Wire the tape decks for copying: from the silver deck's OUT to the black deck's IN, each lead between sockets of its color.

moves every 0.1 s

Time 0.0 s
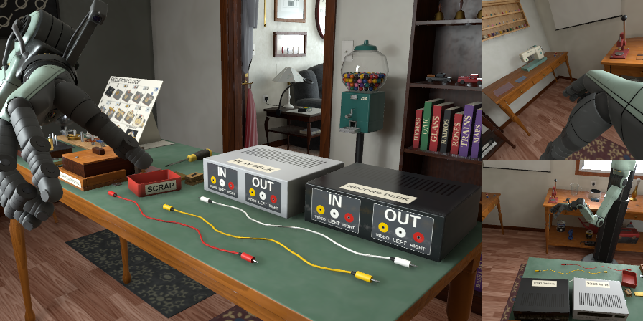C515 R461531362569564467457500410115t519487648i527625649m505626650r484626645e370557420

R501502502
Rm500498500
Ri497500500m500477498r500488501
R501501502i495500500m501448482r500451492
Ri493500499m502436455r502430465
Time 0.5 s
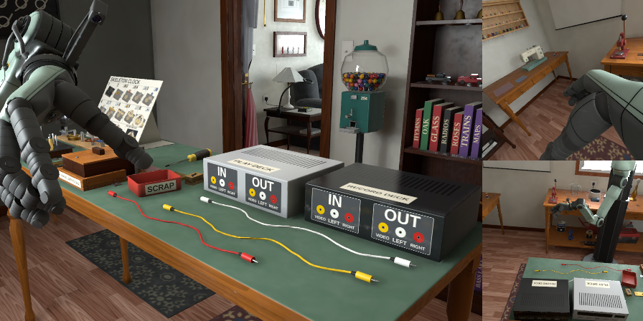C515 R461531362569564467457500410106t519487648i525625649m505599646r484607646e370557420

Rm502453450r503440438
Rm502480464r504472445
Rm501495486
Rm500498492r500500491
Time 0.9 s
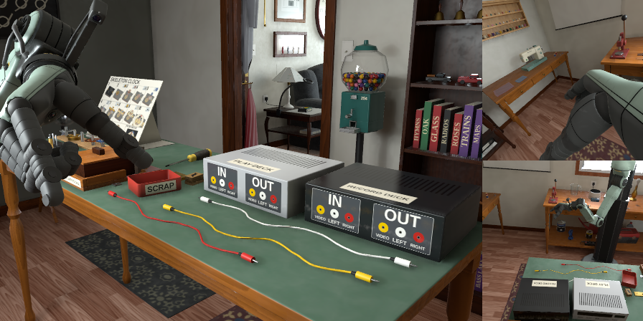C515 R461531362569564467457500410081t520487647i520621650m508553595r487548582e370557420

Rm500500494
B503500497
B511500489
B521500478
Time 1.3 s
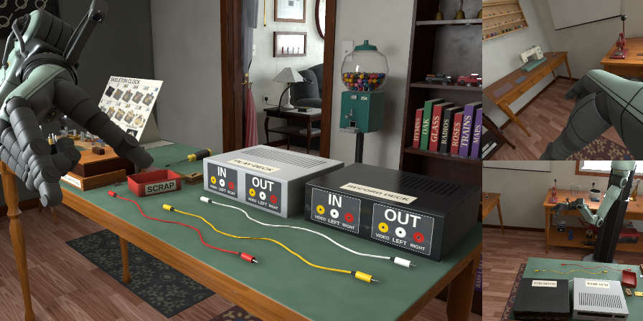C515 R462530360569564466456500410081t520487647i520621650m508553590r487548580e372557421

R504503503 B531499468
B540499459
B547498453
B554498448
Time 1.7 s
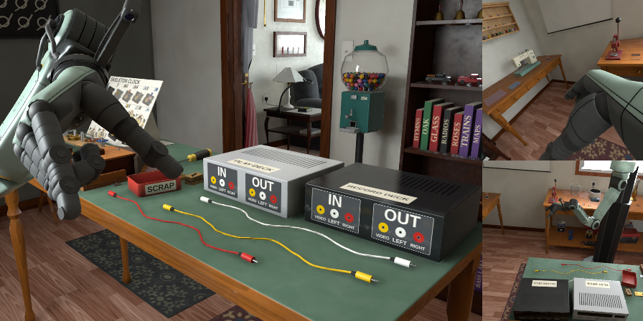C515 R471531352564564458446499416081t520487647i520621650m508553589r487548580e387558417

R495502482 B556497444
B557497441
B556497443
B554497446
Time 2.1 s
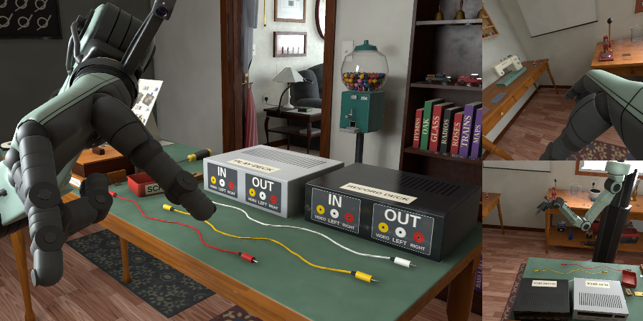C515 R479532324555565448431501428081t520487647i520621650m508553589r487548580e409557408

B549498451
B543498457
R498501497 B536498463
B527499473
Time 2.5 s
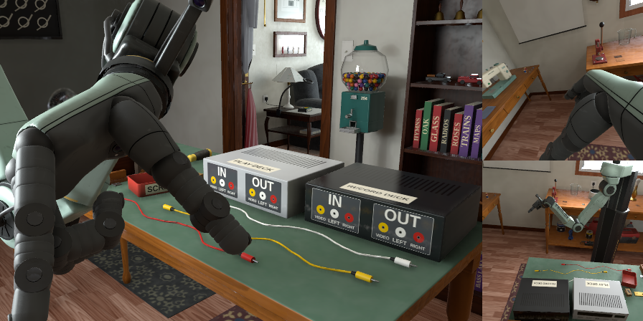C515 R483531312548564440422500437081t520487647i520621650m508553589r487548580e425557399

B517499485
R499498506
hold
hold
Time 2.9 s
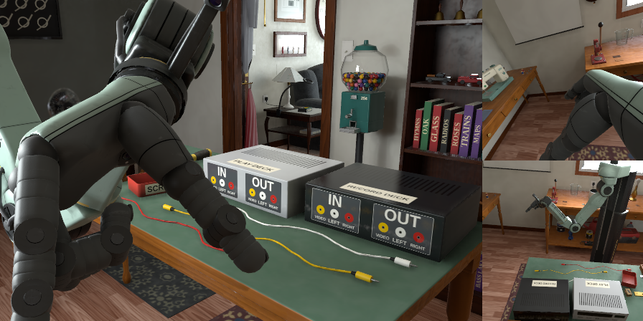C515 R485531307546564439420500440081t520487647i520621650m508553589r487548580e429557398

hold
hold
hold
hold
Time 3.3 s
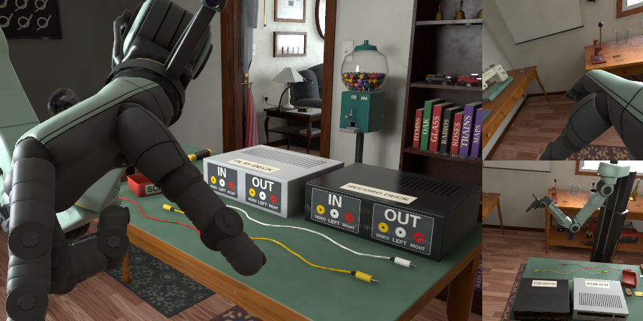C515 R485531306546564439420500440081t520487647i520621650m508553589r487548580e429557398

hold
hold
hold
R499503509500499499500t500502500i500499500
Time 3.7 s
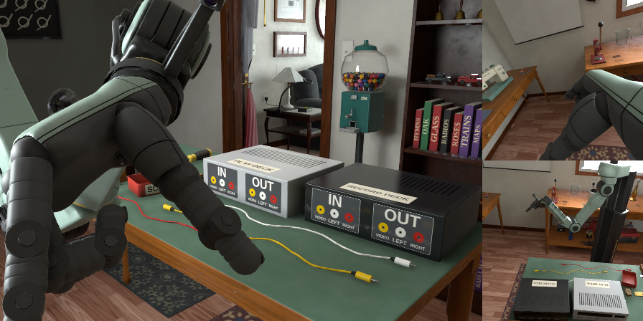C515 R485531306546564439420500440081t520487647i520621650m508553589r487548580e429557398

R497505519499497499500t500505501i500496500
R496507527499494499500t500508501i500493500
R497508532500492500500t500509501i500494499
R496509538500489501500t500510500
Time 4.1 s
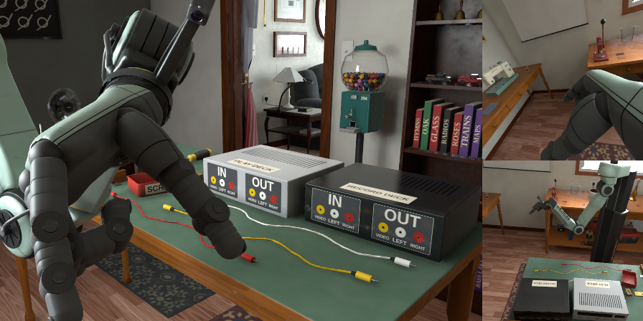C515 R484533316551563441424501435070t520494649i520612652m508553589r487548580e423562405

R495511543500486502500t500511500i500495499
R494512549501483503500t500511500i500493500
R494513554501481505500t500510499i500491496
R494515558499484511500t500510493i500490490
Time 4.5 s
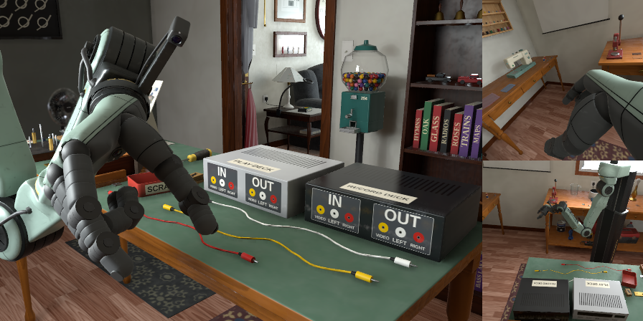C515 R481538340561566457444497417050t520509649i520602650m508553589r487548580e409569416

R496515559498488518500t501511485i501490485
R497515557496490521500t502510482i502491484
R497515554494491522500i502491490
R496513551492489522500t501505494i501491496
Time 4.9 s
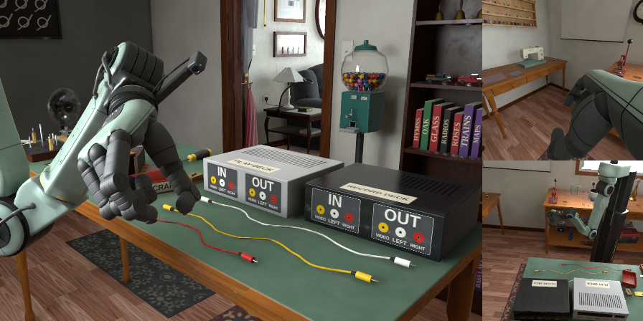C515 R479545366545580460461477411030t522522631i522589631m508553589r487548580e402571426

R496513550491486521500t500507498i501490499
R497513550490483521500t500510499i501489500
R497513549490481521500i500495500
R497512547491481520500t501506500i501495500
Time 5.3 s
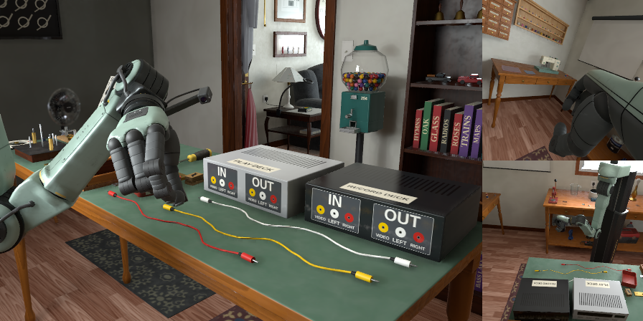C515 R476550388529585456495455411014t522531629i523577631m508553589r487548580e392573430

R497512545492480519500t500507500
R497512544492479518500t500498500r500500499
R497511544492479518500t500504497i501491496m500500498r500501497
R498511544492478518500t500499500i500499500m500500501r500500499
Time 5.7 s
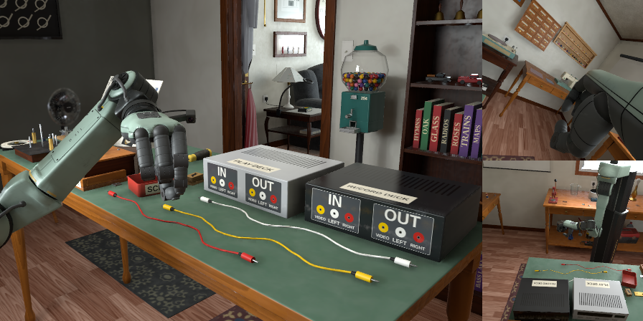C515 R474554407519585451535448422009t522534628i524573630m508553589r487548579e385573429

R498511543493478518500t500503500m500500501r500500501
R497511543493477517500t500500501i499502502m500500501
R497511543494477516500t501509496i501492496m500500497r500500498
R497511543495476516500t500501500i500501500m500499500r499500500
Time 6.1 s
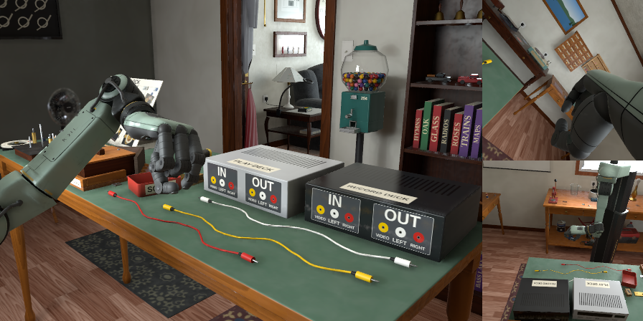C515 R473558426515583447571454447004t522538628i524571630m508553589r487548579e383573428

R498511543495476516500t500501501m500500501r500500501
R498511544495476516500
R498511545496475516500
R497511545498475515500
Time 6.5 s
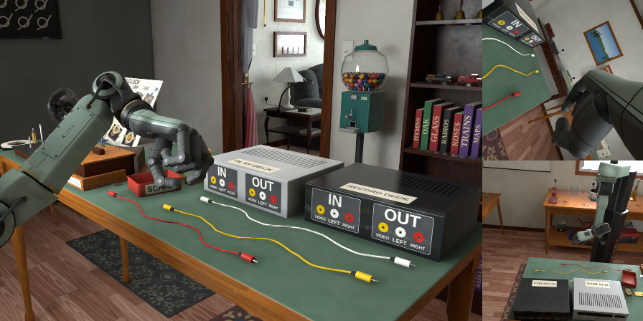C515 R472562443514582445592468476005t522539628i524573630m508552590r487548580e384573429

R497511545500475514500
R497511545502474514500
R497512545504474514500
R498511541507476514500
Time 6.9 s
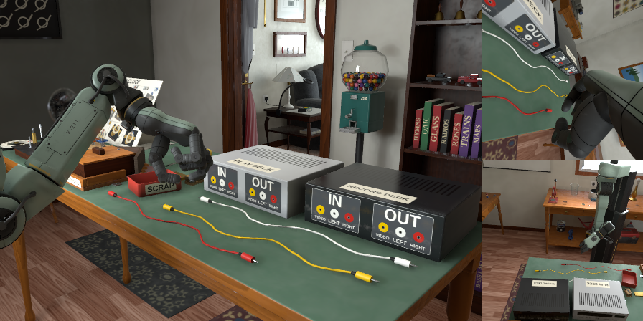C515 R470567465517586452598492519005t523539629i524574630m508553590r487548580e387573433

R498509536512479514500
R499507525517485514500
R500504513520491513500
R500502506521495512500
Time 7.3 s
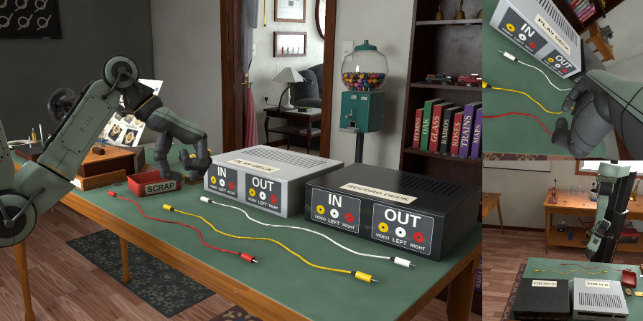C515 R469571477509596472591503540005t523539629i524574630m508553590r487548580e391573435

R500502504521496512500
R500502505522496513500
R500501506522496512500
R499502508522495511500
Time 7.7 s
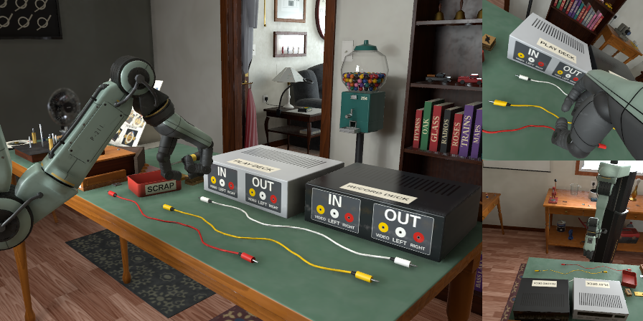C515 R468571482489599508587506549005t522539629i524574630m508553590r487548580e393573432

R496505521518493503500
R493508538512491491500
R492513544506488490500
R494518540501487495500
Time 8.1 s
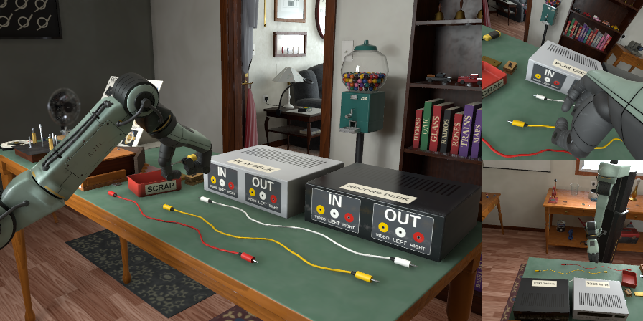C515 R465574496491596525579492561005t522539629i524574630m508553590r487548580e387573430

R498523529498490500500
R499525518497494504500
R499522510498497505500
R499518504498499504500
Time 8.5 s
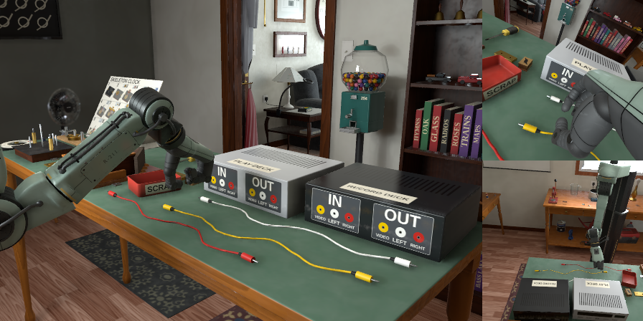C515 R465584505484597520572498570005t522539629i524574630m508553590r487548580e390573432

R500512501
hold
R500502500
hold
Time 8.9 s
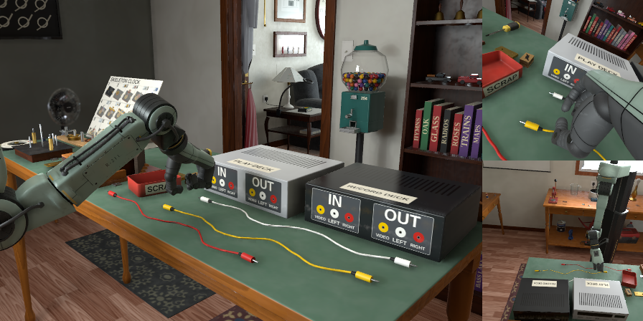C515 R464586505482597519572500570005t522539629i524574630m508553590r487548580e390573432

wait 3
R500502500
hold
R500502500
hold
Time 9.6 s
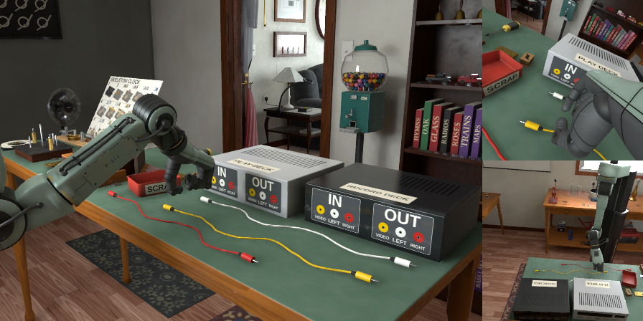C515 R464587505482597519572499570005t522539629i524574630m508553590r487548580e390573432

hold
R496504502t500497500i500502500
R491507504
R487509506
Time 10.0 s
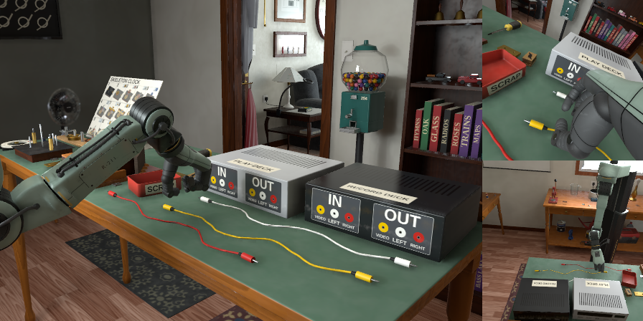C515 R462589507482597519572500570008t522537629i524575630m508553590r487548580e388573431

R485510507500500501500i499501500
R484512507
R484514506
R488515505500500500500
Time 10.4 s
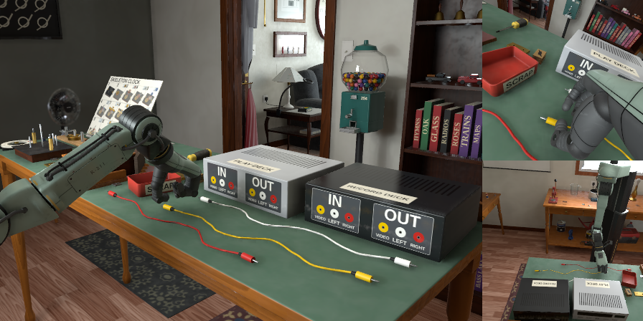C515 R455594510482597518572500570009t522536629i524576630m508553590r487548580e383573428

R493516503
R497514502
R499513500
R500510500
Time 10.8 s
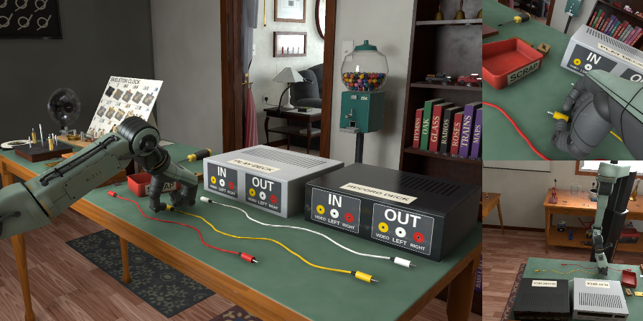C515 R454600510481597518572501570009t522536629i524576630m508553590r487548580e381573426

R500507500
hold
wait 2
Rt500503500i501497500
Rt500505500i501495500
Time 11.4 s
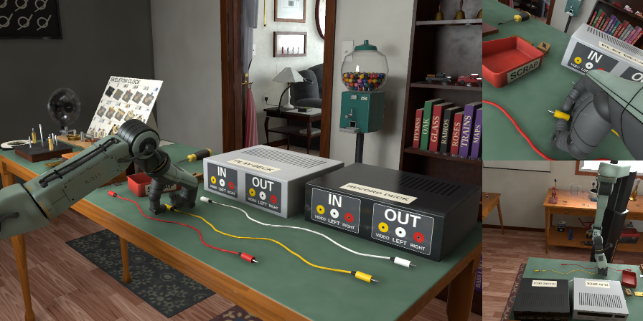C515 R454601510482597518572500570008t523537628i524576630m508553590r487548580e380573426

hold
Ri500495500
Ri500495500
Rt499501500i500495500
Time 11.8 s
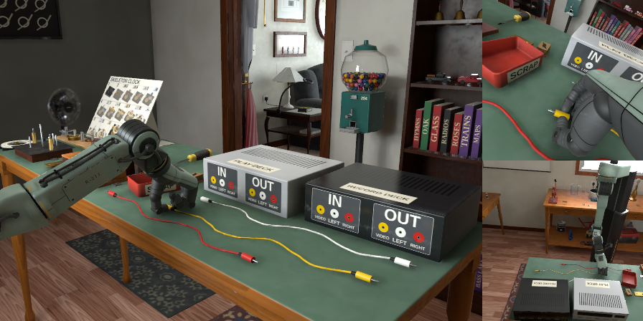C515 R454601510482597518572500570001t523541628i524570631m508553590r487548580e380573426

Rt500499499i500499499r500500499
Rt500504498i501496497m500500497r500500497
Rt501508496i502493495m500499496r500500496
Rt501509496i501492496r500500496
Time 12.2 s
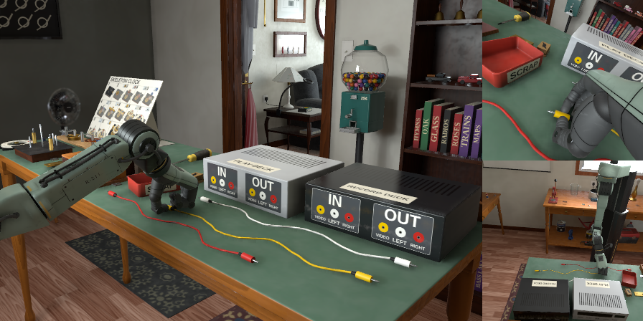C515 R454601510482597518572500570000t522541628i525568630m508553588r487548578e380573426

Rt501510496i501491496m500500496r500500496
Rm500500496r500500497
Rm500500496r500500497
Rt502510496i502490496m500500496r500501497
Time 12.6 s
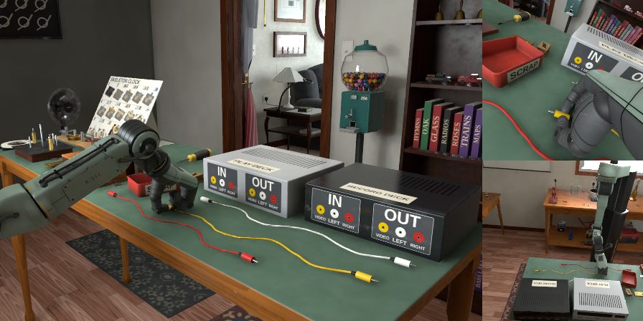C515 R454601510482597518572500570000t522543628i525567630m508552583r487549573e380573426

Rm500500496r500501497
hold
R500498500m500501497r500501497
R500492500501500498500
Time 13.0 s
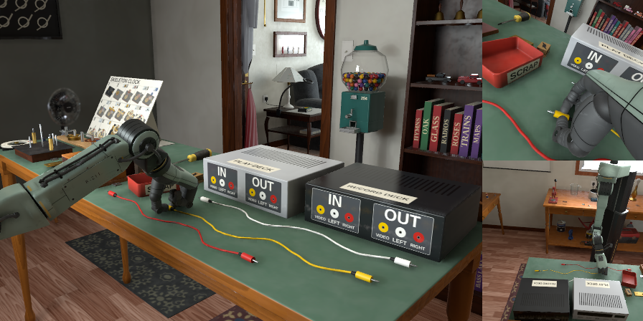C515 R454600510482597518572500570000t523542628i525567631m508552578r487550570e380573426

R500482500503500496500
R499473500505500494500t501511495m500501498r499502499
R499464500506501493500
R499455501507502492500
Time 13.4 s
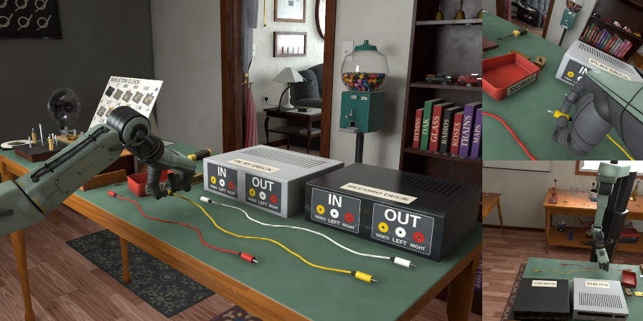C515 R454588510490596525572489569000t523543628i525567631m508554576r486552568e378573424

R500449502511502498500
R501446503516500509500
R503443504519496515500
R503438505520492515500
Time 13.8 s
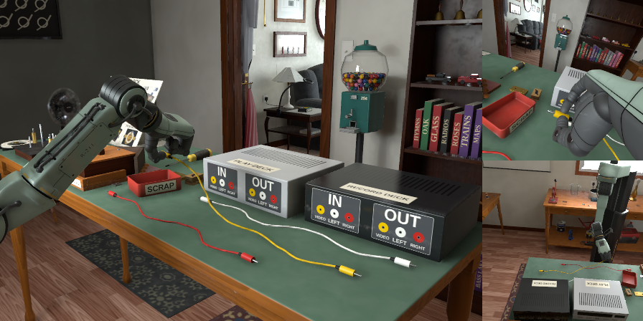C515 R454563513483587546573480565000t523543628i525567631m508554575r486552568e385573429

R502435505519489514500
R501431504516487509500
R501428504514486503500
R501428505512487500500
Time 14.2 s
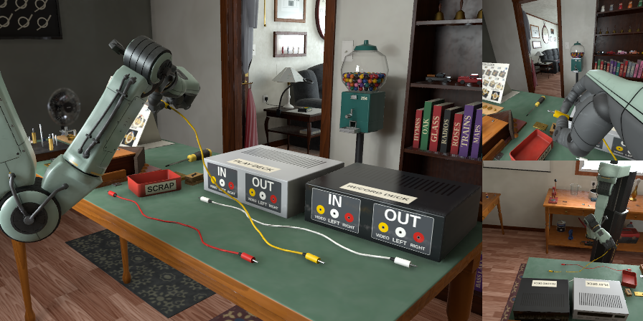C515 R453531515463570561563471572000t523543628i525567631m508554575r486552568e407570438

R501432506510489497500
R500435506508490495500
R499436506507492494500
R500439506507495492500
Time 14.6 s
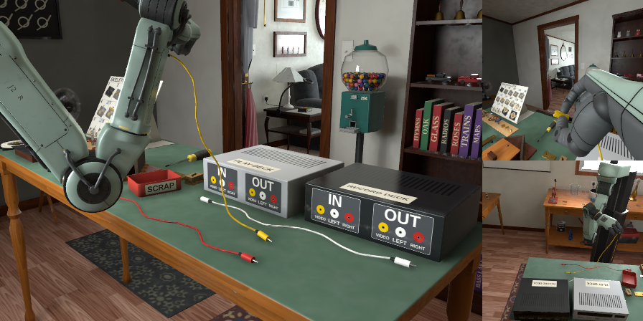C515 R453501518459566563550458576000t523543628i525567631m508554575r486552568e433559446

R499440507506496491500
R502440506505499492500
R518443499504508493500
R537453489502518496500
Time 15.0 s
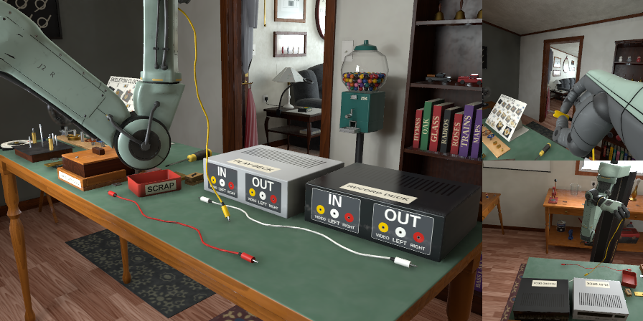C515 R455477520466566567543448574000t523543628i525567631m508554575r486552568e454541454

R552493473498525507500
R561535461496529518500
R561558457497531523500
R555564458498532524500
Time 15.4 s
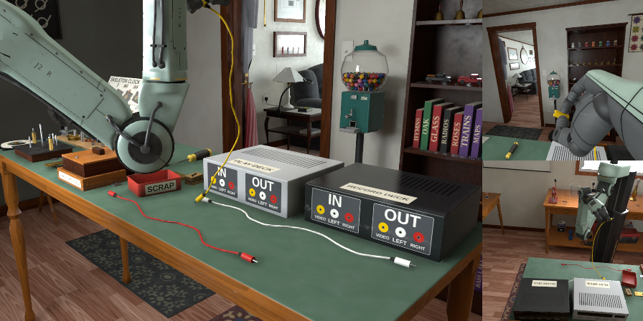C515 R482482505485565575580464548000t523543628i525567631m508554575r486552568e454544443

R548569462497534523500
R541570465496535521500
R531561472494532515500
R523551478492529510500
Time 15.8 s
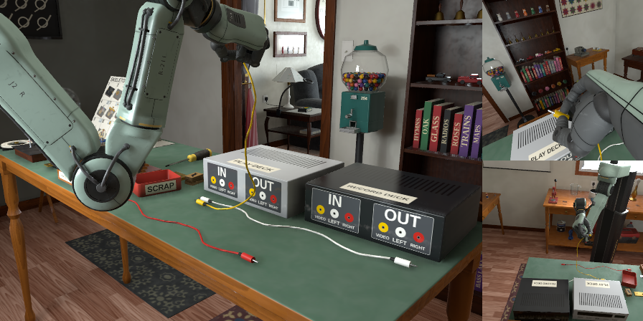C515 R501509490502566576600493503000t523543628i525567631m508554575r486552568e437558437

R517543483491527506500
R511534488490524502500
R507526491489522498500
R505522492489521496500
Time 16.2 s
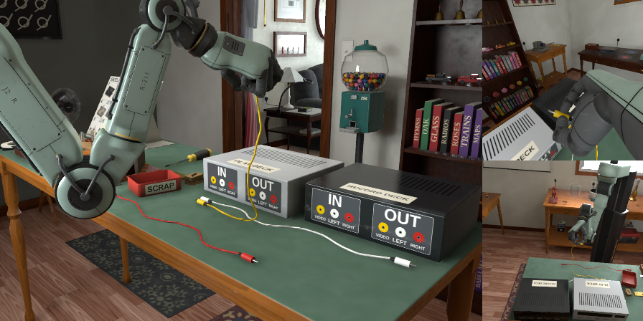C515 R509523483525575561594495467000t523543628i525567631m508554575r486552568e427563443

R505527490491521494500
R506534486492521490500
R507540483491521488500
R514556480491519495500
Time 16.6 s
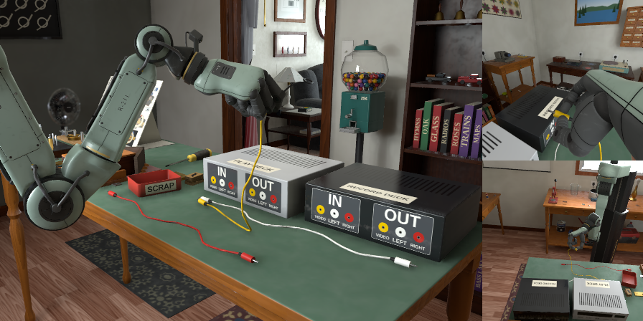C515 R513536476552576540578478441000t523543628i525567631m508554575r486552568e409569442

R524573477491516504500t502510495
R528577480492513510500
R526572486492511512500
R521562493492509512500
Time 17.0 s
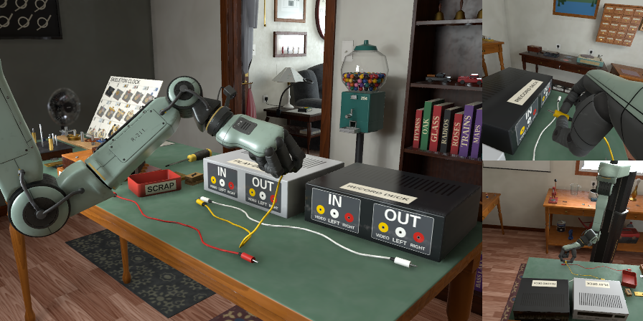C515 R524567467548585520567479429000t523543628i525567631m508554575r486552568e407570440

R516554498493506511500
R513545503494503510500
R511537506495501509500
R508527506496500507500
